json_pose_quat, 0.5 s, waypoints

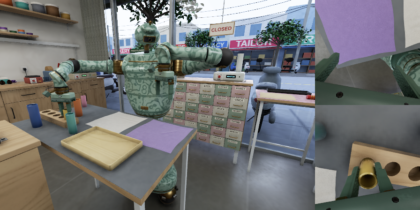R 521 -319 69, -1 -2 -100, 24 -97 2, 30. L 373 215 183, 0 -1 -100, -64 -77 1, 110. Base. Camera 1085 437 346, -90 -33 -28, -34 94 -1
{"right": {"position": [0.521, -0.319, 0.069], "rotation": [0.008, 0.993, 0.120, -0.004], "gripper": 0.030}, "left": {"position": [0.373, 0.215, 0.183], "rotation": [0.005, 0.940, -0.342, 0.002], "gripper": 0.110}, "base": [0.000, 0.000, 0.000]}

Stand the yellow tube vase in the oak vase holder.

{"right": {"position": [0.521, -0.319, 0.068], "gripper": 0.042}, "left": {"position": [0.374, 0.215, 0.183]}}
